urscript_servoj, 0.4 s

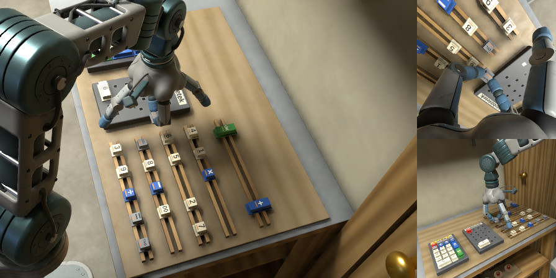R joints 2 -54 11 109 0 61 -51, 439 273 82, 0 0 -100, -23 97 0, 14, tips 0 -17 157, 108 0 151, 0 16 157, -107 0 150. Torso joints 529. Camera 406 -336 865, 14 56 -82, 99 -10 10
servoj([0.0301, -0.9483, 0.1852, 1.8947, 0.0053, 1.0659, -0.8918])
rq_move(232)
set_thumb([0.000, -0.017, 0.157])
set_index([0.108, 0.000, 0.151])
set_middle([0.000, 0.016, 0.157])
set_ring([-0.107, 0.000, 0.150])
set_torso([0.529])

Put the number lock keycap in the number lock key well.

servoj([-0.1701, -0.8595, 0.3703, 1.6406, 0.0035, 1.1291, -0.7802])
rq_move(255)
set_thumb([0.000, -0.014, 0.156])
set_index([0.107, 0.000, 0.151])
set_middle([0.000, 0.012, 0.155])
set_ring([-0.107, 0.000, 0.151])
